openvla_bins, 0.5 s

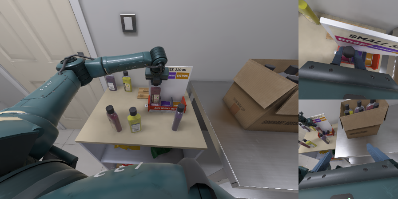R 507 112 23, -7 -11 99, 100 -1 7, 110. L 40 -99 586, 2 31 95, 100 4 -4, 32. Base. Head 20 42. Camera 508, 0 -74 -68

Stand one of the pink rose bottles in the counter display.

128 128 128 128 128 128 255 129 131 132 128 128 128 105 128 128 128 128 128
